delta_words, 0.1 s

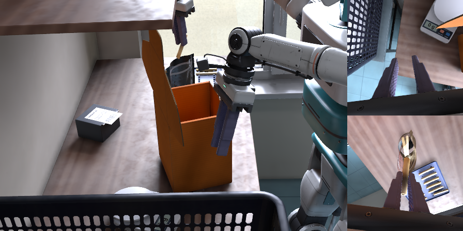R -20 743 1646, 10 99 11, -77 0 64, 13. L 63 713 973, -25 96 -15, -25 9 96, 30. Base. Camera 1045, -3 54 84, 100 6 0

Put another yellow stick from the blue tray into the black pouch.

R left 2 down 32 near 2 ccw 1 close 1 L right 0
